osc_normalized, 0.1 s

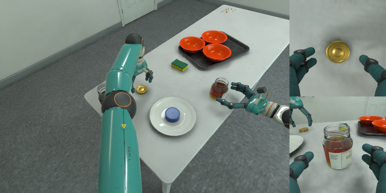R 644 -130 54, 71 67 -21, 68 -73 -1, 96, tips 0 -57 145, 12 55 147, -12 57 147. L 726 259 45, 1 0 -100, -70 71 -1, 86, tips 0 52 146, 12 -52 147, -12 -50 147. Camera 178 176 611, 64 8 -77, 3 -100 -9

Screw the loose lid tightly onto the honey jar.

[0.043, 0.039, -0.015, 0.000, 0.000, 0.000, -0.44, 0.000, 0.009, 0.000, 0.000, -0.009, 0.000, 0.000, -0.011, 0.000, 0.002, -0.002, -0.049, 0.000, 0.000, 0.000, -0.27, 0.000, -0.012, -0.001, 0.000, 0.010, 0.000, 0.000, 0.009, 0.000]
